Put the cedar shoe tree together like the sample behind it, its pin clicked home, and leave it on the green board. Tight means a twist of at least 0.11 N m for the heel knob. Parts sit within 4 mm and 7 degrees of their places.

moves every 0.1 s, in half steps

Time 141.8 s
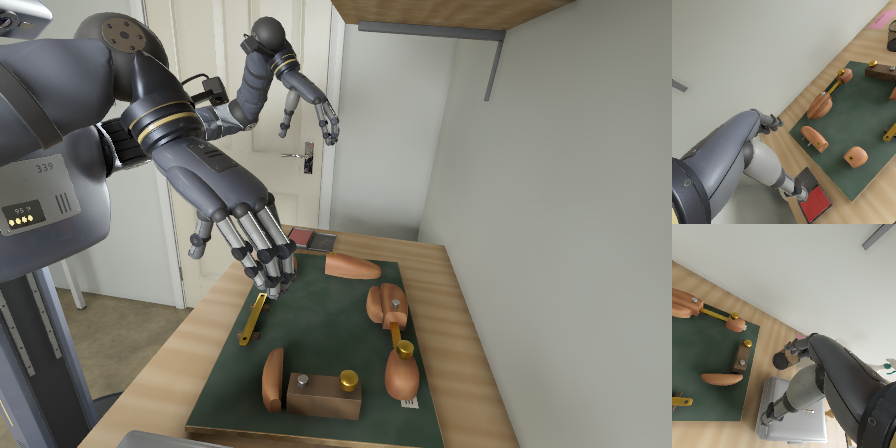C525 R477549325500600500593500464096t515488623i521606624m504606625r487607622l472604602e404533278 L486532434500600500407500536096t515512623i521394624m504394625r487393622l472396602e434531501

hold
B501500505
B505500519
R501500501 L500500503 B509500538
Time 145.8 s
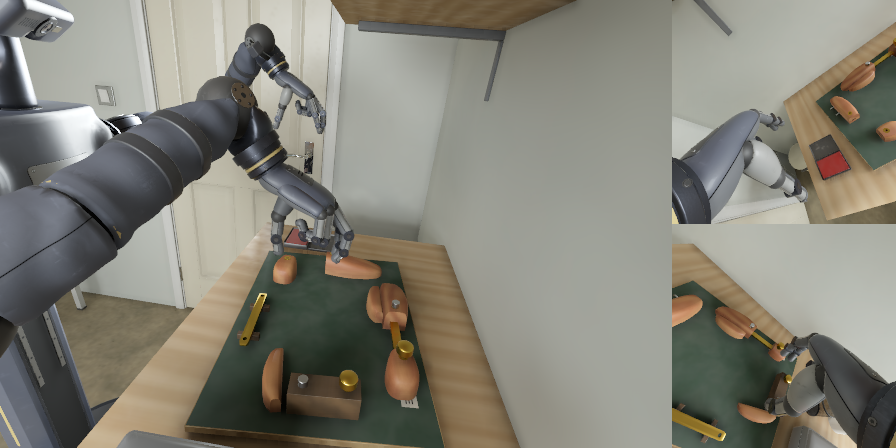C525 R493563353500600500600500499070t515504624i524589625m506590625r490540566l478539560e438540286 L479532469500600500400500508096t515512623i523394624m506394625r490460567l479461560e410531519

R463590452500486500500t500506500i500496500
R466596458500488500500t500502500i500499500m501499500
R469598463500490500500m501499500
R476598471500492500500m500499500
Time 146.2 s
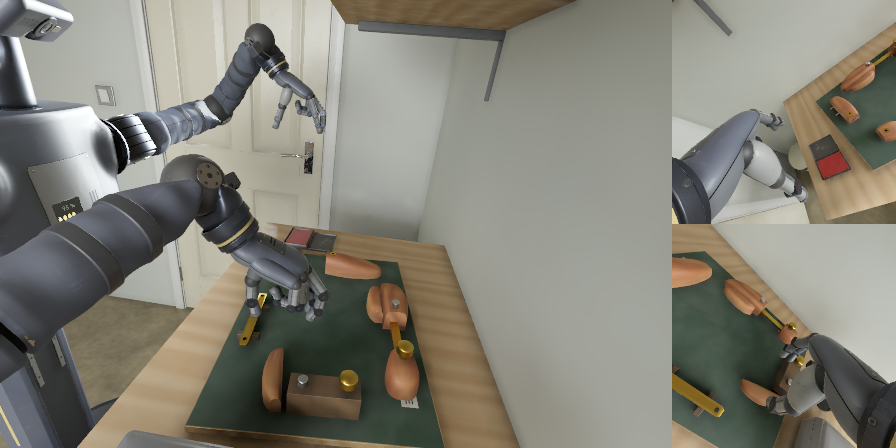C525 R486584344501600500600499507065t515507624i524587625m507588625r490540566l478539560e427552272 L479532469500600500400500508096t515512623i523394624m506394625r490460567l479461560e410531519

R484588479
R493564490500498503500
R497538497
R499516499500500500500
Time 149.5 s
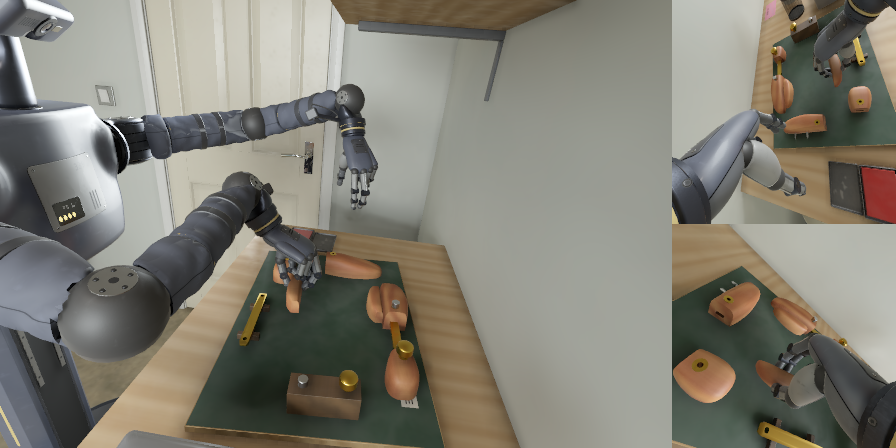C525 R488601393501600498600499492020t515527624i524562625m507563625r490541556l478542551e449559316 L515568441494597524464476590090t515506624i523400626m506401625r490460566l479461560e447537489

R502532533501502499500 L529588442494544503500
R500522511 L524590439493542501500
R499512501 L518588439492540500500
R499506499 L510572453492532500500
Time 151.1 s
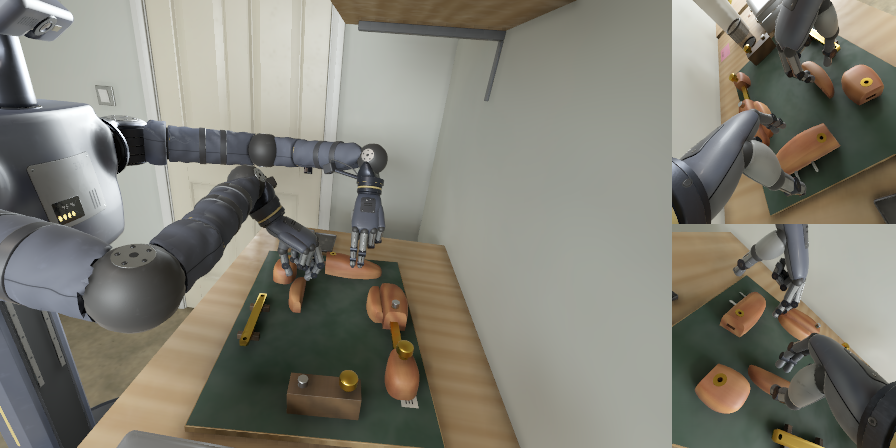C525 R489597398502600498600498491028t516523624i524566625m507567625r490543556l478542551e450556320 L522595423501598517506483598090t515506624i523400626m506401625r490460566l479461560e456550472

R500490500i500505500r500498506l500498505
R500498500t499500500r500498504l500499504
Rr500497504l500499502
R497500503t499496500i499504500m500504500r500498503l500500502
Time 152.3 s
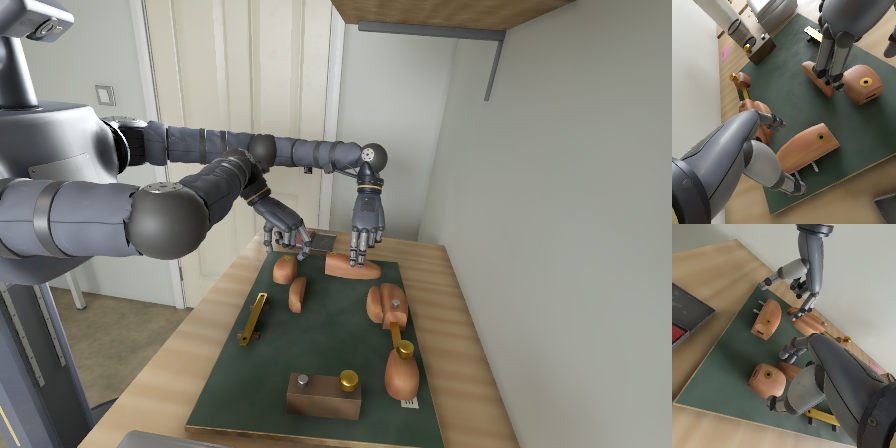C525 R479595414501600499598499480062t515508624i524585625m507586625r490540566l479539560e452545339 L522595423501599517506483598090t515506624i523400626m506401625r490460566l479461560e456550472

R501500499501500501500
hold
R500500500t500504500i500496500m500496500 L500500500t500496500i500503500m500504500
R497506500t500505500i500495500m500495500 L500506500t500488500i500511500m500512500
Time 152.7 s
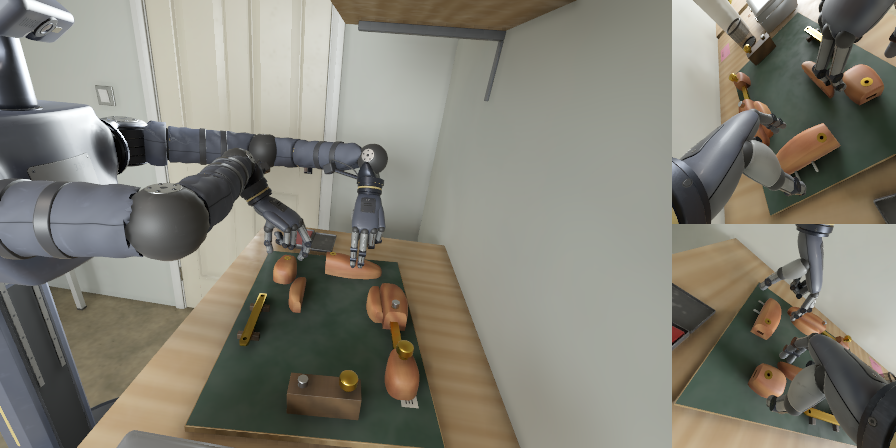C525 R479595414500600500598500480060t515509624i524584625m507585625r490540566l479539560e452545338 L522595423501598517506483598089t515505625i523401626m506402625r490460566l479461560e456550472

R499514499m500495500 L499514499m500512500
R501522499t500504500i500495500m500495500 L499524499t500489500i500509499m500512500
R503530500t500504500i500495500m500495500 L500532500t500489500i500509500m501512500
R500534500t500504500i500495500m500495500 L499534501t500489500i500511500m501512500
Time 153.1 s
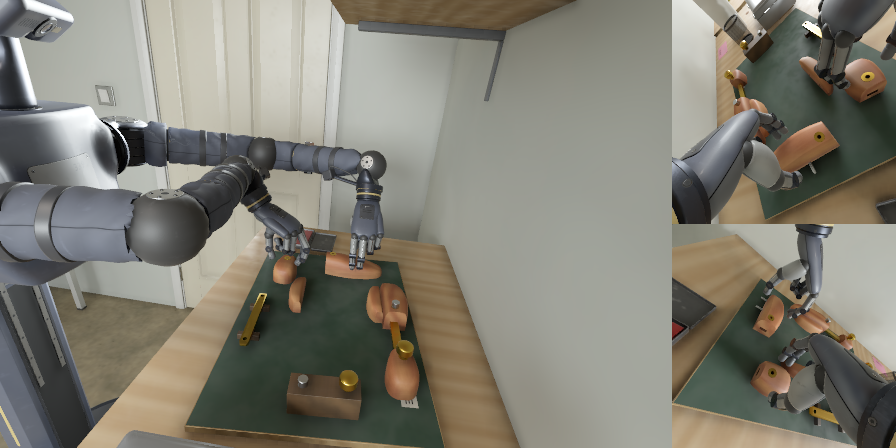C525 R479600414500600500598500480048t515515624i524578626m507578625r490540566l479539560e452547338 L521600423501598517506483598060t515491625i523414625m506417625r490460566l479461560e456553472

R500532500t500504500i500495500m500495500 L497534500t500490500i500511500m500505500
R500524500t500504500i500495500m500495500 L499526499t500498500i500504500
R499516499t500500499i500499500m500499500 L499518499t500501500m500501500
R499512499501500501500t501507499i500497499m500497499r500500499l500500499 L500512500t500493499i500503499m500505499r500500499l500500499
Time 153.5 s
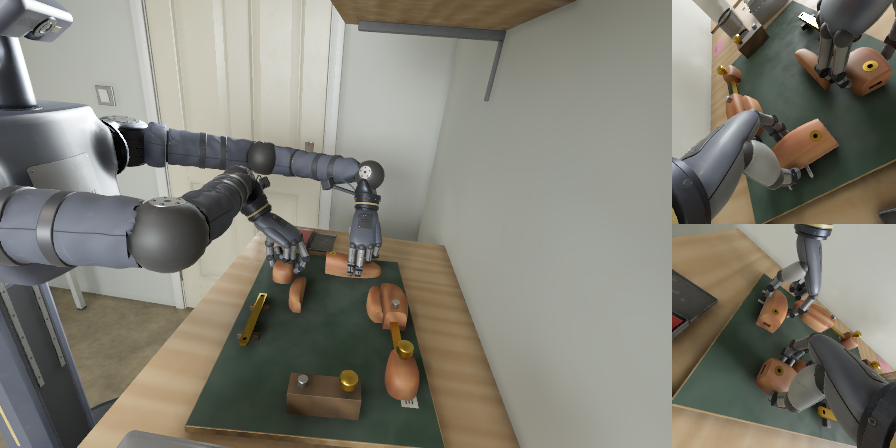C525 R479605414501600500598499480045t515515625i524575626m507576626r490540566l479539560e452550339 L521606423501598517506483598051t515487625i523421626m506422625r490460566l479461560e456556472

Rt501515498i499494499m499493498r500500497l500500497 L500506500t501484498i500506499m500508498r500500497l500500497
Rt501520497i499491498m499490497l501500497 Lt501480497i500508499m500509498l501500497
Rr500500497 Lr500500497
R500502500r500500497l501501498 L500500500t501480497i499508499r500500497l501499497
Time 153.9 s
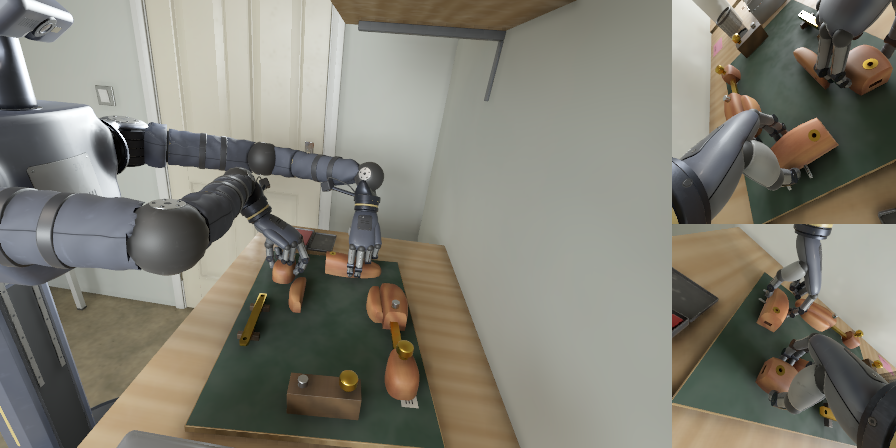C525 R479606414500600500598500480044t515516624i524575625m506576625r490540563l479539557e452550338 L521606423501598517506483598049t515486625i524422625m507423625r490460563l479461557e455556472

R500490497l501500498 L497492494500492500500r500500497
R497474489500498500500r500500497l500500498 L494482486500480500500t502481497r500500497e492486520
R494454463m500491498r500500497l500500498 L488474475500460500500m499509498r500500497l500500498
R490446434500496500500 L480472463500440500500
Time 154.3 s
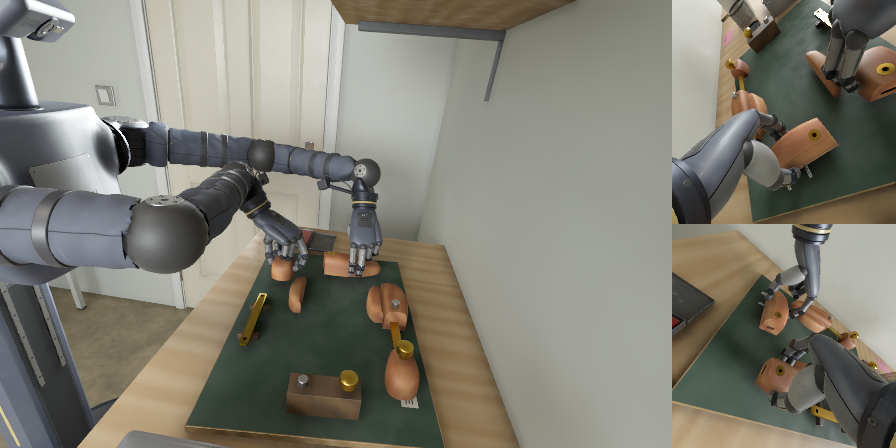C525 R478600411500600500598500481044t515516624i524574625m506576625r490540560l479540554e452547334 L520604420498598517490483598049t515486624i524422625m506423625r491460560l479460554e454554476

R485456410500494500500r500501498l500501498e498480405 L474478455500430500500r500499497l500500498
R484470397500494500500e491492393 L474484452500426500500
R484486391499494501500 L474490452500424500500
R485496390500494503500r499501499l500501499 L474492452499424501500r499499499l500499499
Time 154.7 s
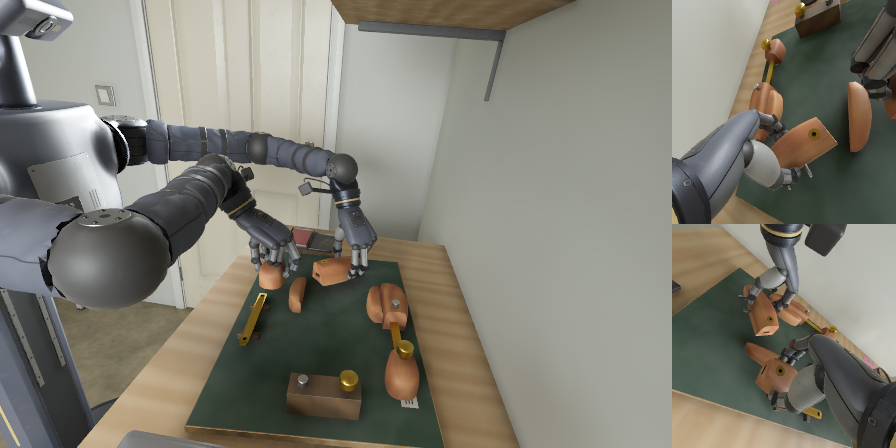C525 R475593389500600500599500486044t515516624i524574625m506576625r491541558l479541552e450544311 L514600410490598514440482578049t516486624i523422625m506423625r491459557l479460552e452550481

R485504390501494501500 L474496455499424501500
R484508391500494500500 L474500455499424501500
R482514390499494501500r500501499l500500499 L474506455499424501500t501481497r500498499l500499499e517486466
R485518393499494501500 L476512459500430500500
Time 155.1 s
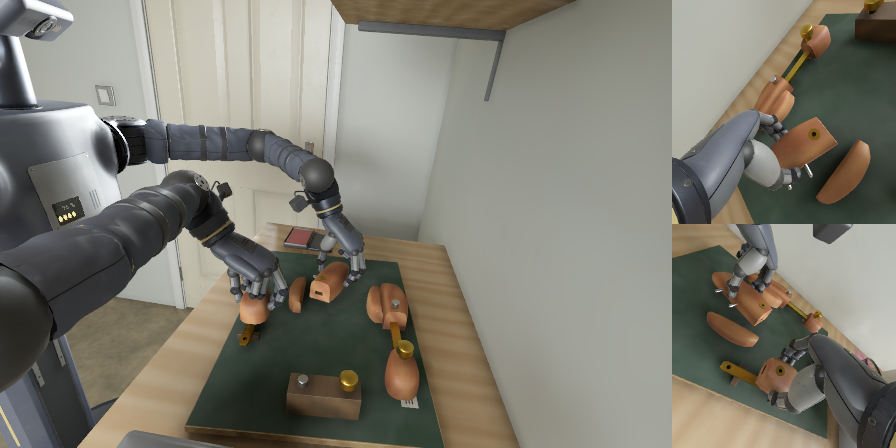C525 R471595365500600501600501490044t515516624i524574625m506576625r490541557l478542552e438545286 L508600399483598505407482533049t516486624i523422625m506423625r490458556l478459551e454547476

R485524401500494500500 L484516470500450500500
R485528412500494500500 L491518483499472501500
R490528439 L494514494499488501500
R495522468 L499504501500496500500
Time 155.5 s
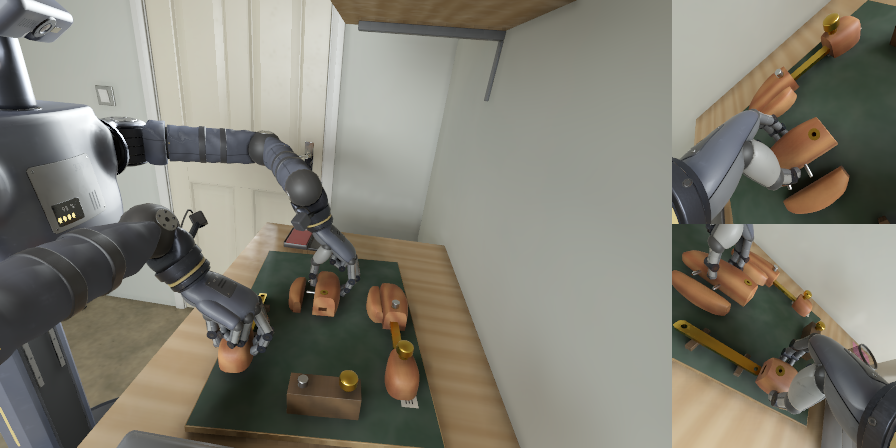C525 R468601346500600501600501494044t515516624i524574625m506576625r490542556l478541551e423548268 L505604395482598501402482508049t516486624i523422625m506423625r490457556l478458550e456548471

R500514489
hold
R500500500
L499498499
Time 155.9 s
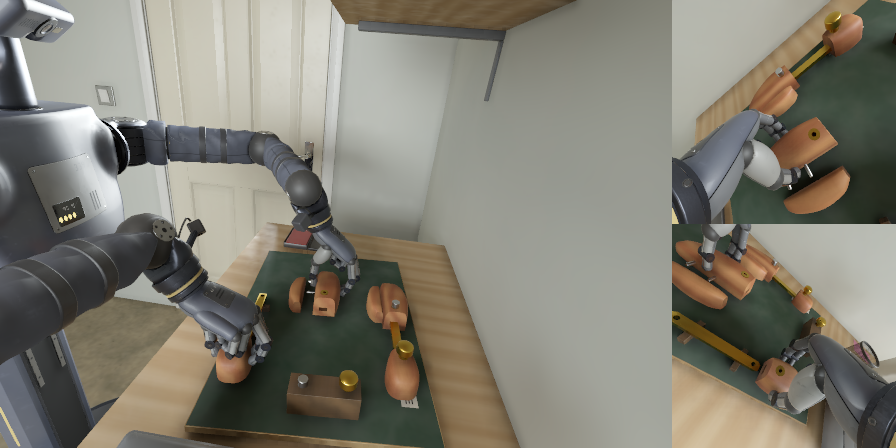C525 R468603344499600501600501494044t515516624i524574625m506576625r490542556l478541551e421548267 L506604395482598501402482508049t516486624i523422625m506423625r490457556l478458550e456548471

hold
hold
L499504499
L497510497
L499514499501502499500
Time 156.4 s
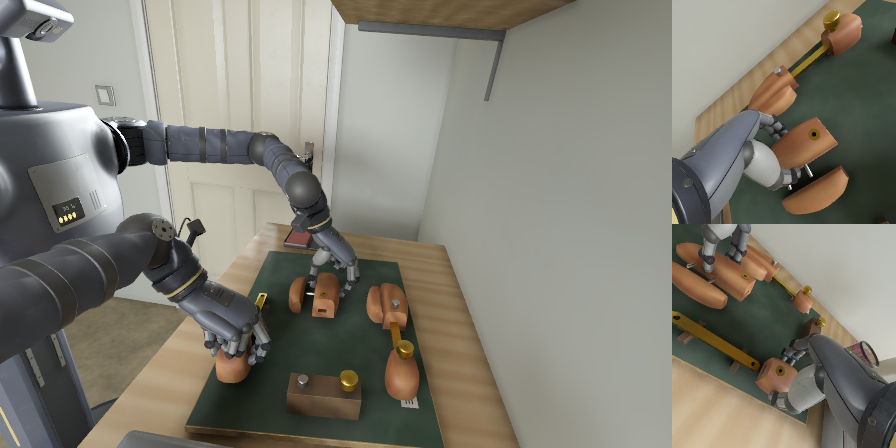C525 R468603344499600501600501494044t515516624i524574625m506576625r490542556l478541551e421548267 L505605395482598501402482508049t516486624i523422625m506423625r490457556l478458550e457549471

L500512500t500481497
hold
hold
Lt500486498i500506499m500507498
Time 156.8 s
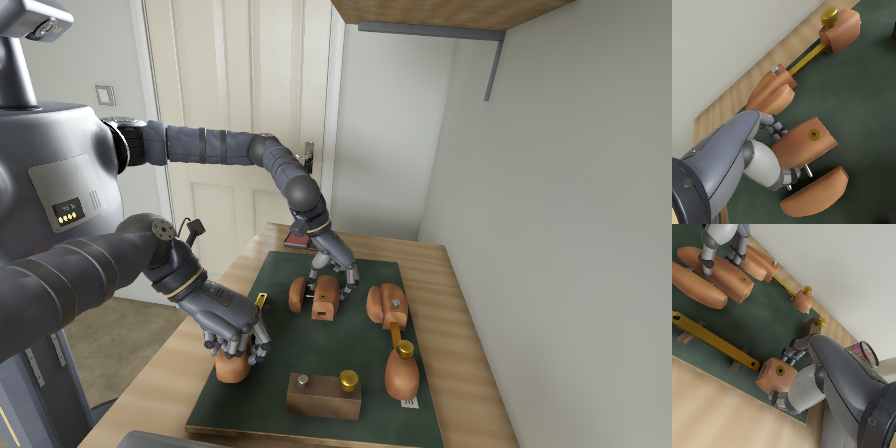C525 R468603344499600501600501494044t515516624i524574625m506576625r490542556l478541551e421548267 L505606395483599502402483509049t515486624i523422625m506423625r490457556l478458550e457550471

L499496499t500495500i500502500m500503500
L499482499t500501500i500499500m500499500
L500466500t500502500i500498500m500498500
L499456501t500503500i500497500m500497500
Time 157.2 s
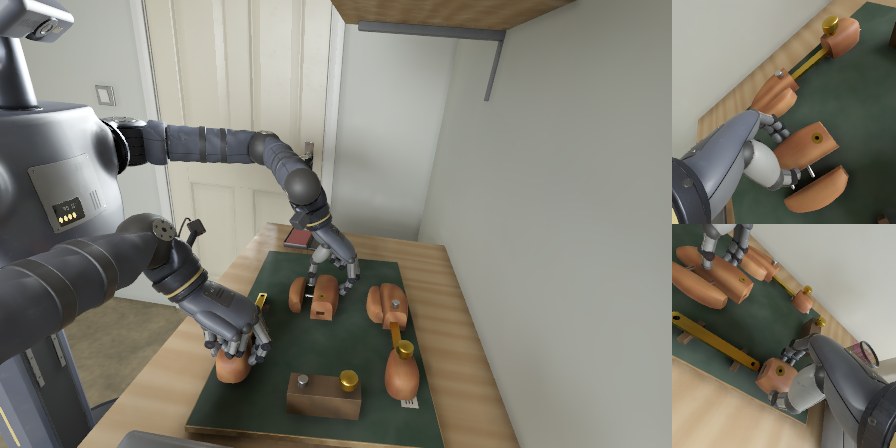C525 R468603344499600501600501494044t515516624i524574625m506576625r490542556l478541551e421548267 L505601394483599502402483509052t515488625i524420625m506422625r490457556l478458550e457548471

L499454501t500506500i500494500m500493500r500501501l500501501
L500470500m500493500r500501502l501503503
Li500496500r500502506l500501504
Lt500501500r500501504l500501503
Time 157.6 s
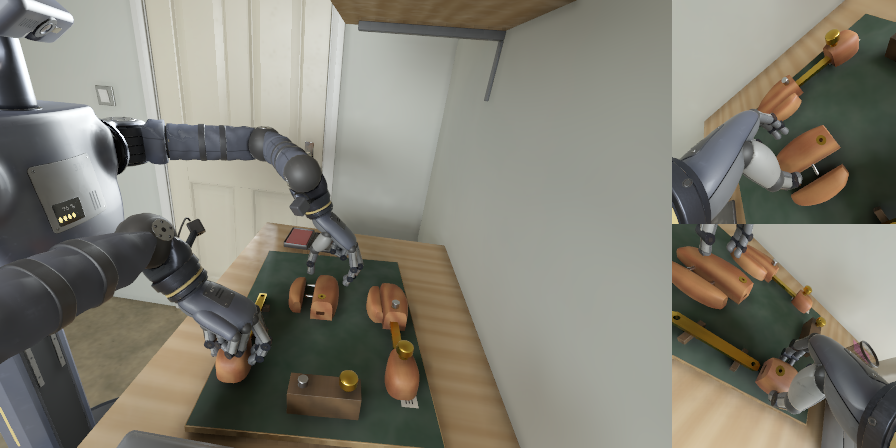C525 R468603344499600501600501494044t515516624i524574625m506576625r490542556l478541551e421548267 L505596394483599502402483509064t515493625i524414625m506414625r490459560l478460554e457545471

Ll500500506
L499500501499500499500t500504500i500496500m500495500r500502503
L490500501490498493500t500512500i500488500m500487500r500502503
L482502504481496485500t500519499i500484500m500480500r500501503
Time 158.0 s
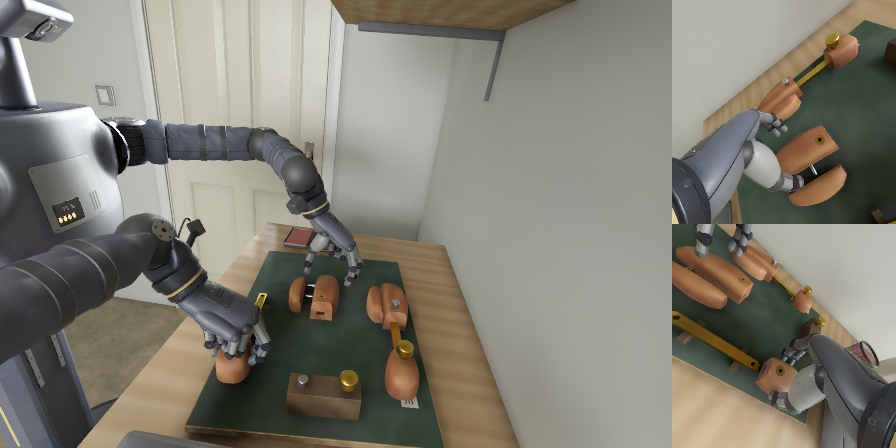C525 R468603344499600501600501494044t515516624i524574625m506576625r490542556l478541551e421548267 L504596394487599496401487509080t515501625i524406626m506406626r490461563l478461559e456546473

L468506507469494475500t500515498e469522565
L456510507459492468500i500493499r500499501
L460508506464492471500i500497499r500499501
L472508503476494482500r500499501
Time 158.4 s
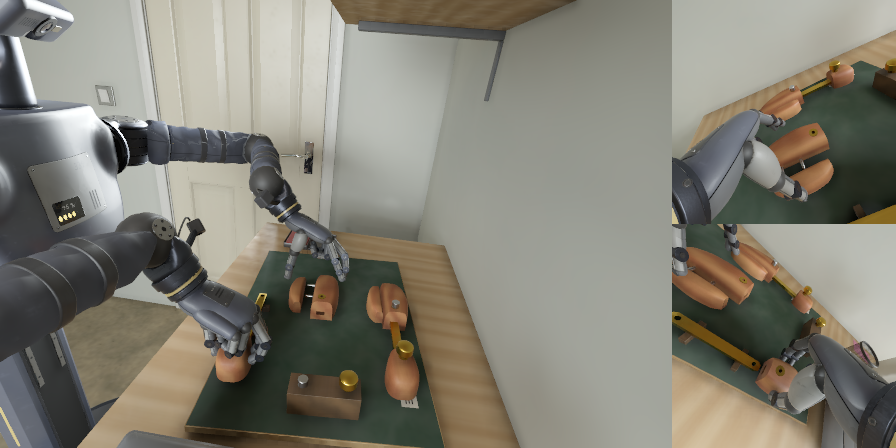C525 R468603344499600501600501494044t515516624i524574625m506576625r490542556l478541551e421548267 L497598395509595471401510503096t515512623i524396625m506394625r490460565l478461559e448553487

L487506499489496492500r500500501
hold
hold
hold
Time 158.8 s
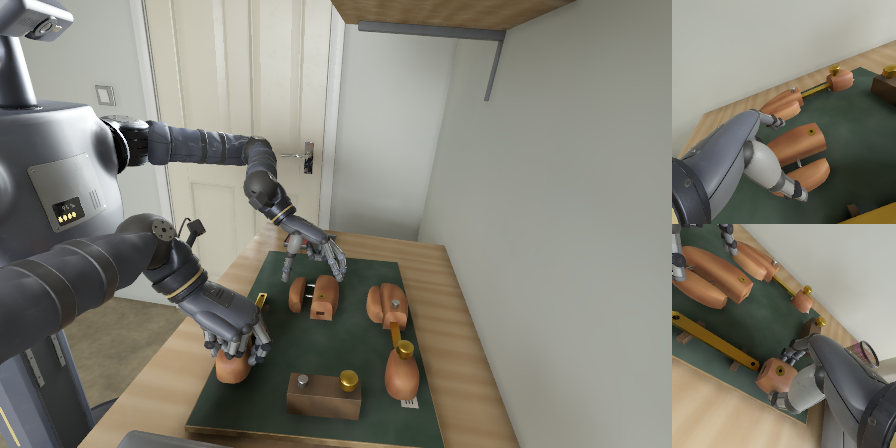C525 R468603344499600501600501494044t515516624i524574625m506576625r490542556l478541551e421548267 L496598394511594469401512502096t515512623i524395625m506393625r490460566l478461559e447555489

hold
hold
hold
L499514501500498492500
L497526503498496484500
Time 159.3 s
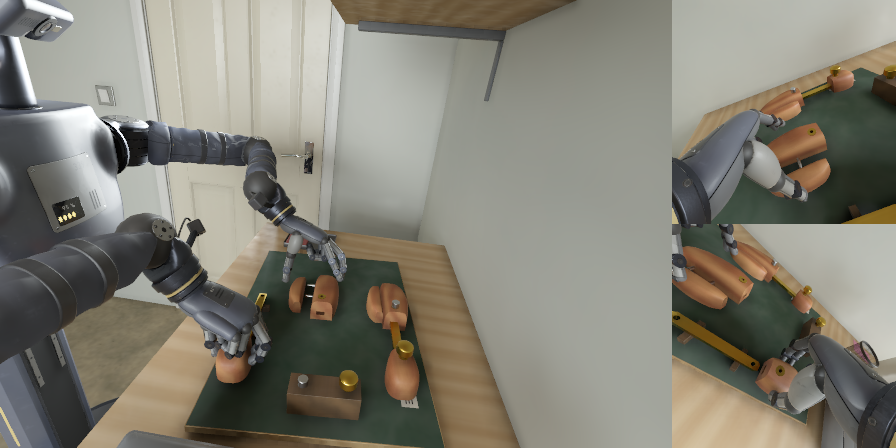C525 R468603344499600501600501494044t515516624i524574625m506576625r490542556l478541551e421548267 L496600395514594469401515501096t515512623i524395625m506393625r490460566l478461559e446556489

L496528504498494484500
L499520504498496487500
L513512501
L525508503500500503500
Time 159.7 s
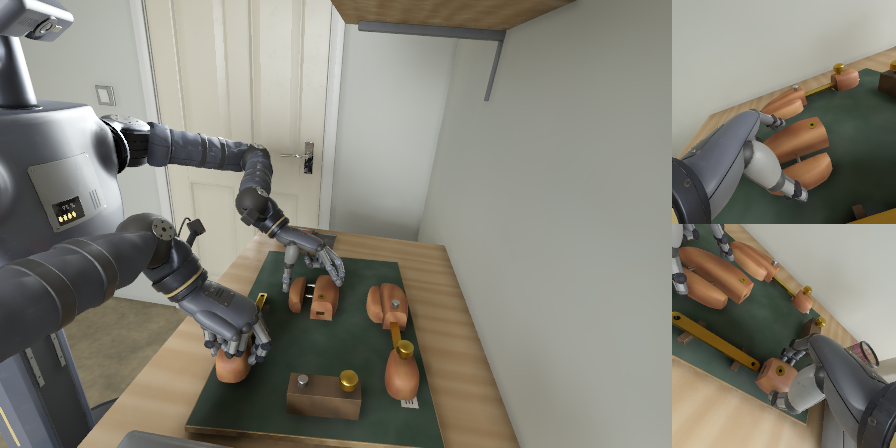C525 R468603344499600501600501494044t515516624i524574625m506576625r490542556l478541551e421548267 L497604395523592468403524498096t515512623i524396625m506393625r490460566l478461559e445561490

L521510504502504516500e506484497
L511514506502508524500e506474500
L506514506502510527500
L503512506502508524500
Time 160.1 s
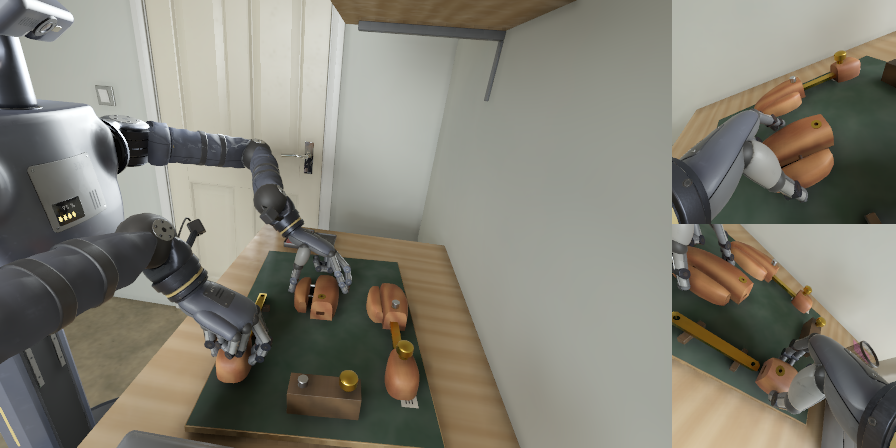C525 R468603344499600501600501494044t515516624i524574625m506576625r490542556l478541551e421548267 L500607396507595469400508504096t515512623i524396625m506393625r490460566l478461559e446557489

L501506501500504514500
L500500500
hold
hold
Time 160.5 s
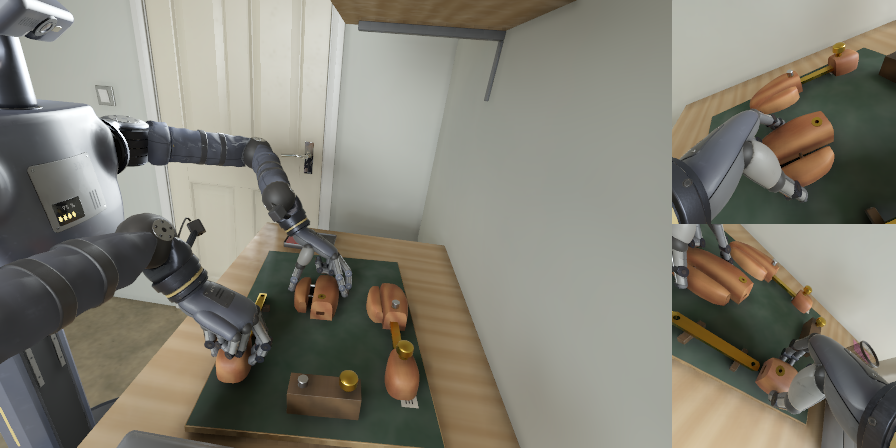C525 R468603344499600501600501494044t515516624i524574625m506576625r490542556l478541551e421548267 L500608397500595469400502505096t515512623i524396625m506393625r490460566l478461559e446556489

hold
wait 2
L500500500t500488502i500507501m500507500
L503500500t500483502i500512501m500512500
Lm500512500
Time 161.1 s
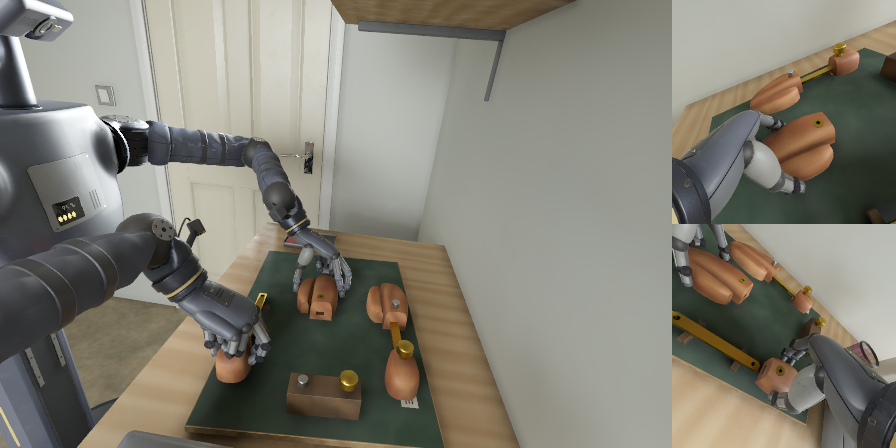C525 R468603344499600501600501494044t515516624i524574625m506576625r490542556l478541551e421548267 L500608397500595469400502505082t515501625i524405627m506402625r490460566l478461559e447556489

L503500500t500495500i500494498m500511500
L503500500i500494500m500499500
Lt501492501i500499501m501500500r500499498l501500498
L501498499t500484501i499507502m500503500r500500497
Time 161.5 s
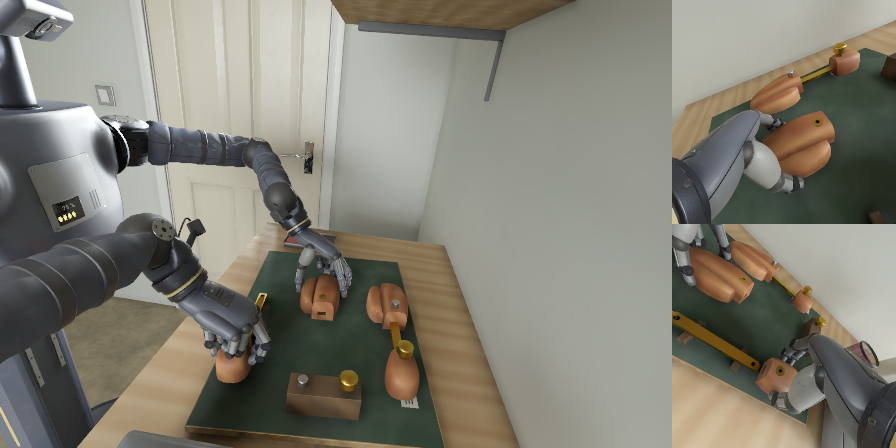C525 R468603344499600501600501494044t515516624i524574625m506576625r490542556l478541551e421548267 L501608397500595469400502505080t515497625i524401626m506404625r490460565l479460558e447556489

Li499507502m500506500l501500497
Lt500485500i500509501m500511500r500500497
Lr500500497l500500498
Li500508501r500500497l500500498
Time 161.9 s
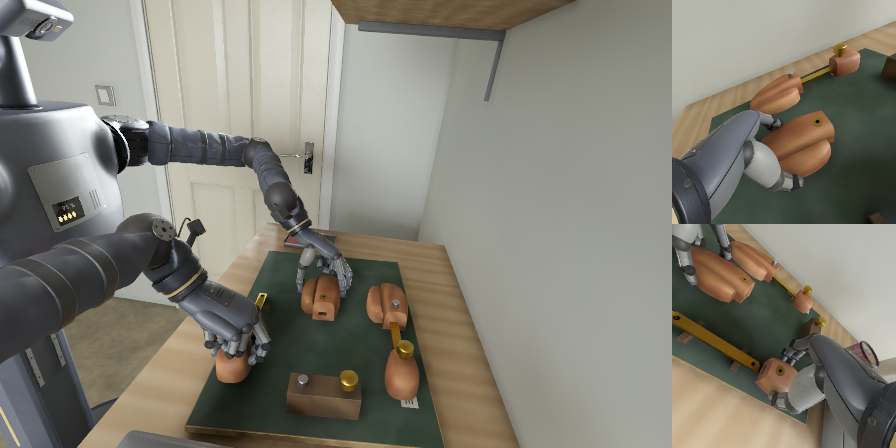C525 R468603344499600501600501494044t515516624i524574625m506576625r490542556l478541551e421548267 L501608397500595469400502505077t515496625i524404626m506405626r491460561l479460555e447556489

Li500505501r500500497l500499498
Lr500500497l500499498
L496494501t501488500i500503500m499508499l500499498
L490484504t501486500i500505500m499509499r499499498l500499498
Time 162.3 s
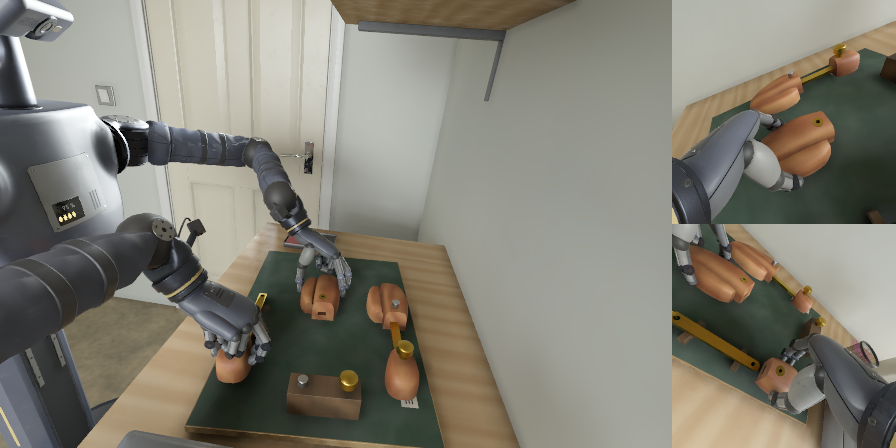C525 R468603344499600501600501494044t515516624i524574625m506576625r490542556l478541551e421548267 L500607397500595469400502505078t515497625i524403626m506405625r491460558l479459553e447556489

L476470513t501485500l500499498
L448462527t500483500i500506501m500510500
L423462539r500498499
L407470543i500506501e454484556
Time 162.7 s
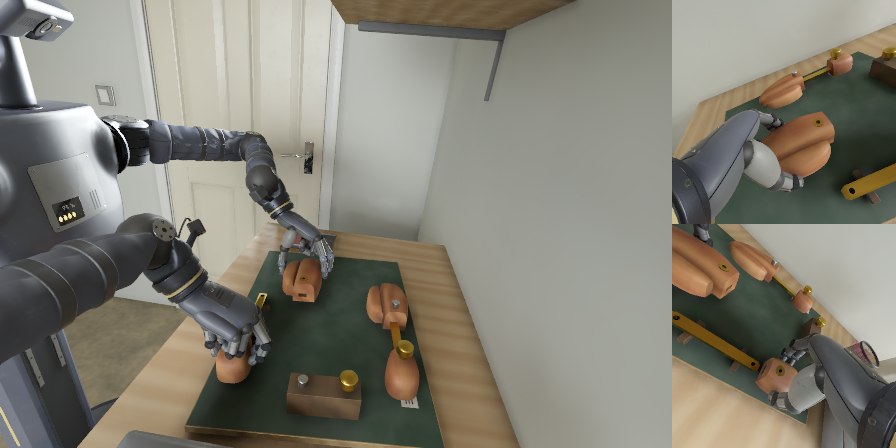C525 R468603344499600501600501494044t515516624i524574625m506576625r490542556l478541551e421548267 L488600403501595469400502505077t515497625i524404626m506405625r490458556l478458551e441553496

L404486546e448486556
L410510543r500499499e447496551
L427528535
L458534520
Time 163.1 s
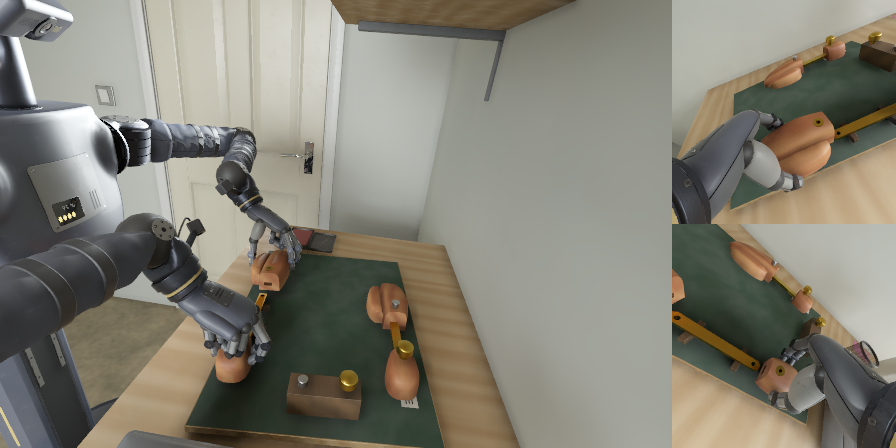C525 R468603344499600501600501494044t515516624i524574625m506576625r490542556l478541551e421548267 L471602411501595469400502505077t515497625i524404626m506405625r490457556l478458551e430553507

L485528507
L496514501
L500504500
hold
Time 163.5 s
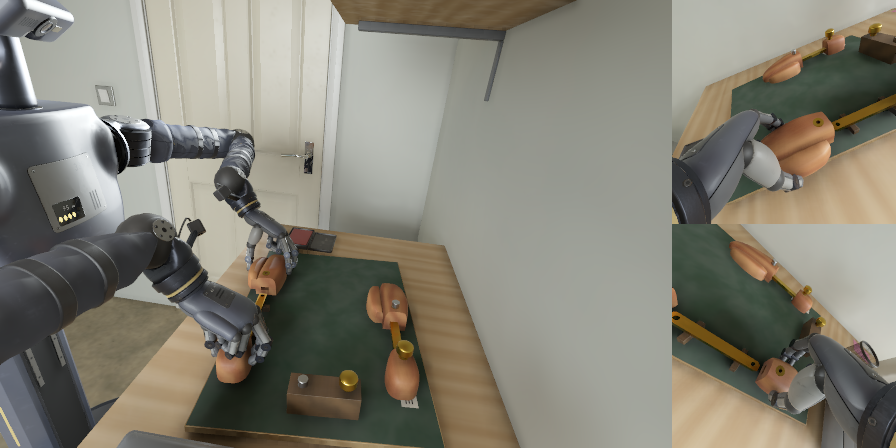C525 R468603344499600501600501494044t515516624i524574625m506576625r490542556l478541551e421548267 L469606412500595469400502505077t515497625i524404626m506405625r490457556l478458551e429554508

hold
hold
L500498500500498500500
L499500499
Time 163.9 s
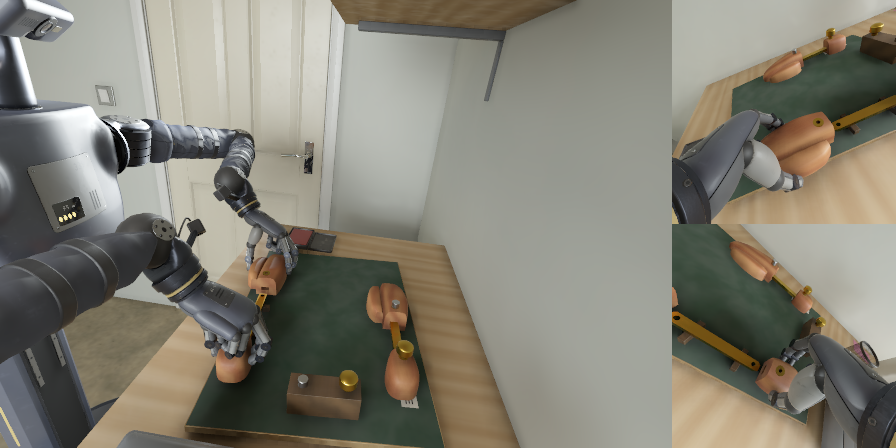C525 R468603344499600501600501494044t515516624i524574625m506576625r490542556l478541551e421548267 L469606412500595469400502504077t515497625i524404626m506405625r490457556l478458551e429555508

R500504503499502501500 L499504496496500501500
R501510504497506503500 L500510494493500504500
R501512504 L503512497
R501510501t500519497i498491499m501491497r500501499 L501510499
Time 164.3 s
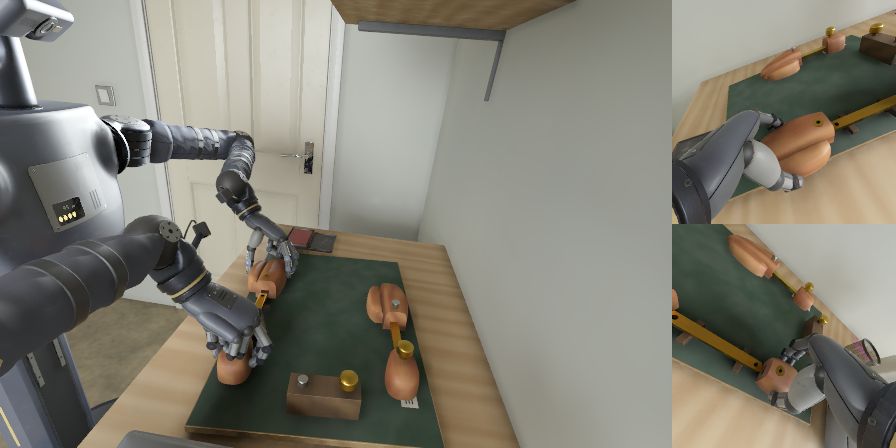C525 R469605345498600499600502492044t515516624i524574625m506576625r490542556l478541551e423549269 L469608411499594466400500504077t515497625i524404626m506405625r490457556l478458551e429556508

R500506503 L499506496i499506501
R499502507 L499500490
R500500511 L498500487
R503500517 L500500483
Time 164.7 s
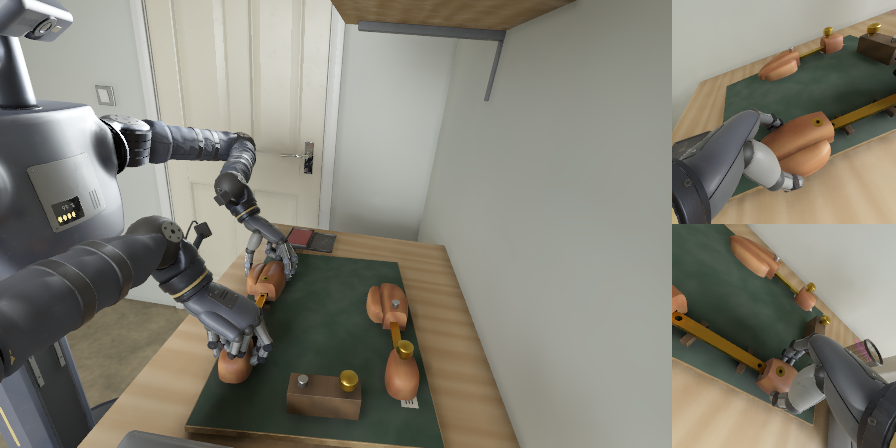C525 R469605347498600500600502492044t513516624i523574625m507576625r490543556l478541551e425550270 L469608409499594466400500504077t515497625i523404626m506405625r490457556l478458551e430557507

R502500521 L498500482
R500500520t503519497i499492499 L500500480
R500500520 L498500482i500506501
R500500517 L498500482
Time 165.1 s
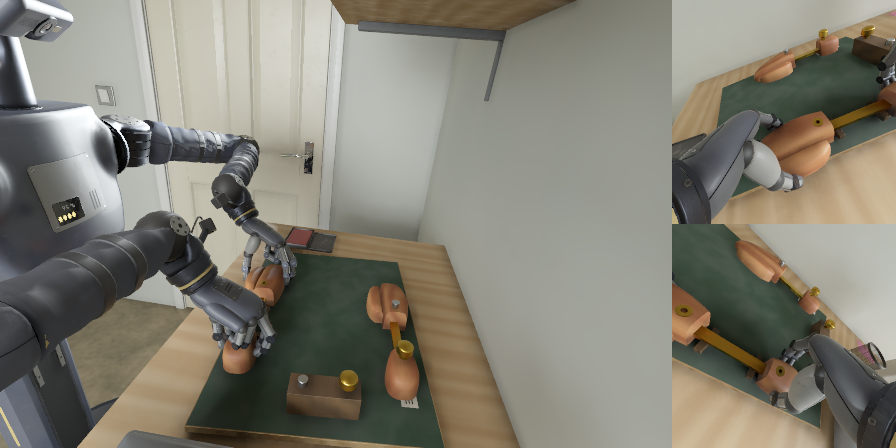C525 R469605351498600500600502492044t514516624i523574626m507576625r490543556l478541551e428550274 L469608405499594466400500504077t515497625i523404626m506405625r490457556l478458551e434558503

R500500514 L498500484
R501500510 L498500487
R501500507
L500500497
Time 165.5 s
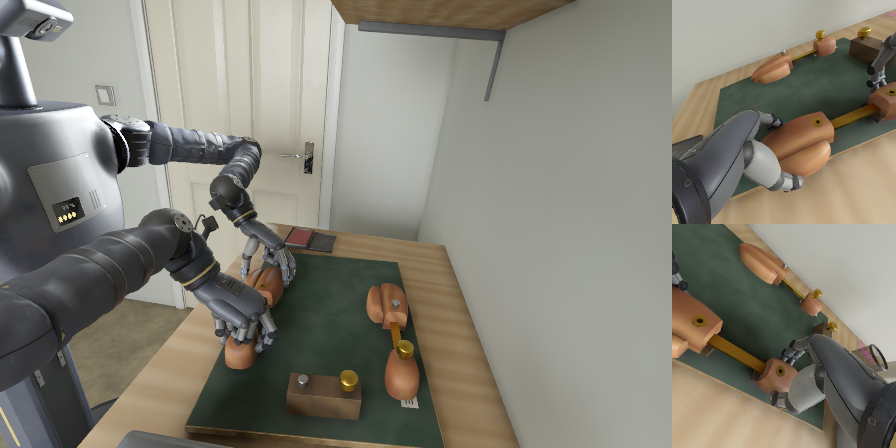C525 R469605353498600499600502492044t514516624i523574626m507576625r490543556l478541551e430550276 L469608403499594466400500504077t515497625i523404626m506405625r490457556l478458551e436559501

R500500503 L500500497
hold
hold
Lt502483500
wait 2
R504500501 L504500499
R511500500 L511500497
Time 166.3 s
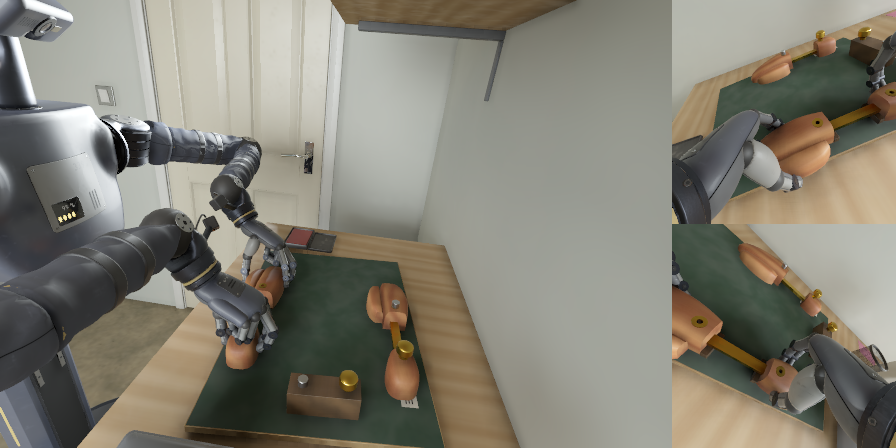C525 R470605353498600499600502491044t514516624i523574626m507576625r490543556l478541551e430550276 L469608403499594466400500504077t514497625i523404626m506405625r490457556l478458551e436559501

R523500500 L523500497
R534502500503500500500t504519497 L534500497t503483500e508490494
R541502498504500501500 L541500495
R541502498504500501500 L541500495500498500500
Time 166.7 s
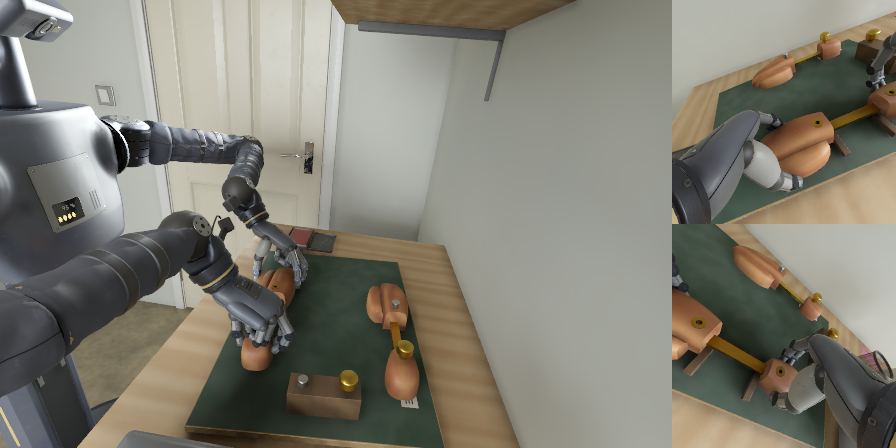C525 R477605353497600501600503491044t514516624i523574626m507576625r490543556l478541551e431550276 L477608402499594466400500504077t514497625i523404626m506405625r490457556l478458551e438557500

R535502498 L535500495
R525502500 L527500498
R516502501 L516500498
hold
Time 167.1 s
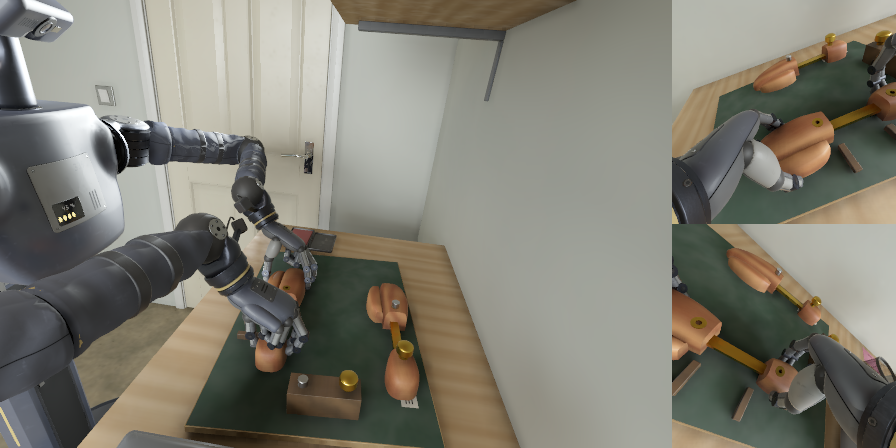C525 R482605352498600502600503491044t514516624i523574626m507576625r490543556l478541551e431550277 L481608402499594466400500503077t515497625i523404626m506405625r490457556l478458551e439557498

hold
R500502500
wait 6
Rt505519497i500492498m499491498
hold
hold
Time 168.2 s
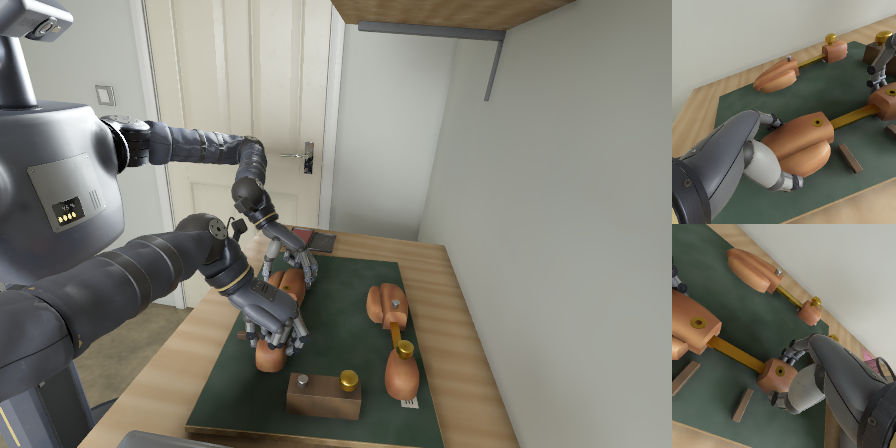C525 R482605352498600502600502492044t515516624i523574625m506576625r490543556l478541551e431550277 L481608402499594466400500503077t515497625i523404626m506405625r490457556l478458551e439557498

hold
L501500499
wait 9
Rt503519497
hold
Rt502518497i499493499m500492499
R499500501t501508499i500497499m500497499
R499498501t500499500i500501500m500501500
